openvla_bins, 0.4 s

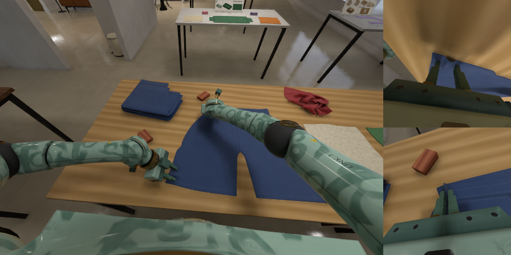R 109 -103 784, 7 -13 99, 100 8 -6, 7. L -76 188 564, 51 56 65, 11 -79 60, 34. Base. Camera 1421, 0 -60 -80

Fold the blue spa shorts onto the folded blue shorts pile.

128 128 128 128 128 128 18 128 126 130 127 128 128 53 128 128 128
